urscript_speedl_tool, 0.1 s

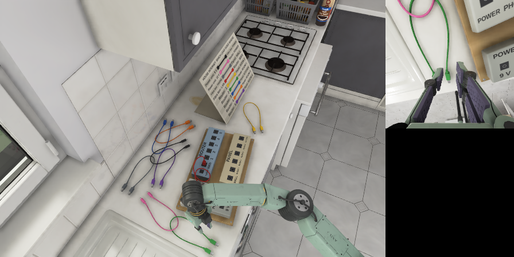R -24 1119 389, 11 99 -9, 69 -1 73, 26. Base. Camera 1197, -5 79 61, 100 6 0

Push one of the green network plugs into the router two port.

speedl(in_tool([-0.017, -0.010, 0.032, -0.06, -0.35, -0.25]), a=5)
rq_move(200)
set_base([0.000, 0.000, 0.00])
